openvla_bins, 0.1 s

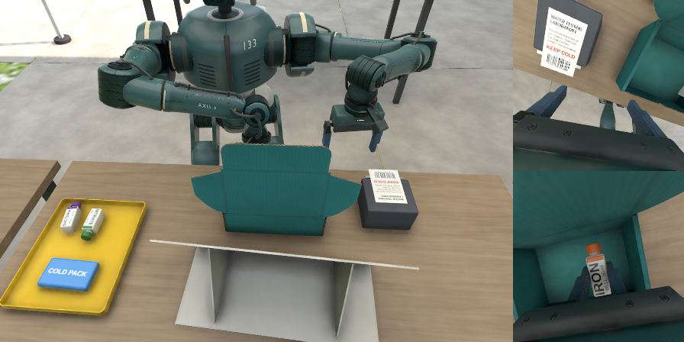R 1 47 852, 1 88 48, -100 -3 6, 29. L 235 -58 844, 3 69 72, -100 7 -3, 110. Base. Camera 731, -3 -69 -72

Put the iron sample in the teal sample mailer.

128 136 135 128 128 128 49 128 128 128 128 128 128 255 128 128 128
